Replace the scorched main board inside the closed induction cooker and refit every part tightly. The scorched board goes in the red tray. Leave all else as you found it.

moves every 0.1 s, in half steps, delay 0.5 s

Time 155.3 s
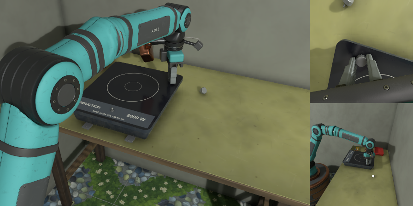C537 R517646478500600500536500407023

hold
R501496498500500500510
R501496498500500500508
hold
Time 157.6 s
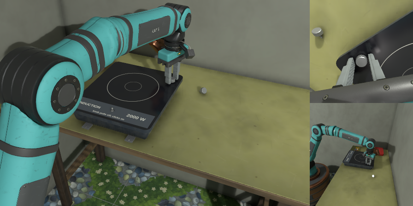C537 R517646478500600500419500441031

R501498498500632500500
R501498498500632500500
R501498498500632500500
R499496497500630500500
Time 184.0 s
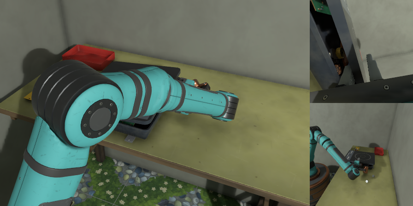C537 R500641456407500538500400500024

R502506494501502503500
R505504493503502503500
R506500491503502503500
R506494491502502505500
R503492493504502506500
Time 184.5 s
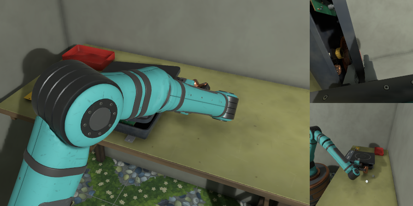C537 R500641456407500538500400500013

R502488494503500508500
R501486496504500510500
R501484496506500513500
R501482496507500516500
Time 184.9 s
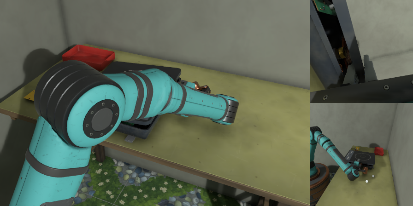C537 R501642455408497539503400499013

R501480498507500516500
R498478499507500514500
R498476499506500513500
R499480497
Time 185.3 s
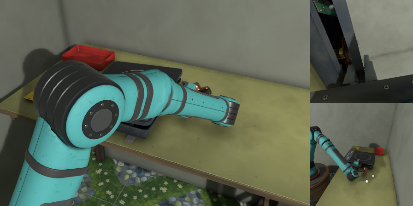C537 R502641454408496540504400498013

R499482497504500510500
hold
R498490499504500510500
hold
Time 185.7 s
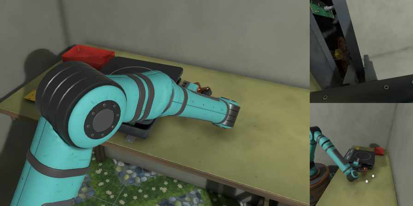C537 R502639454409490540509401496013

hold
R507492488503502508500
R519492475503506508500
R532492457503514508500
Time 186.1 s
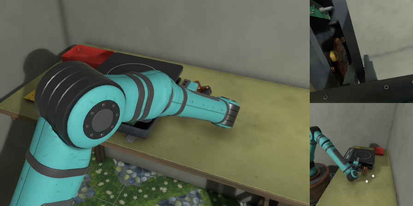C537 R502637454409487539512401495013

R542492444503520508500
R549492431503526508500
R553492422504528506500
R552494418504532506500
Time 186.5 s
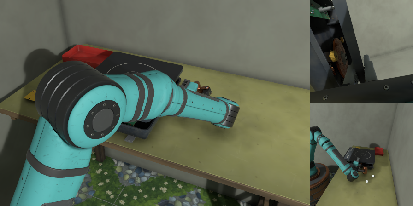C537 R502637454409486539513401495013

R549492416504536506500
R543492418504538506500
R538492421504538506500
R534492425504538506500
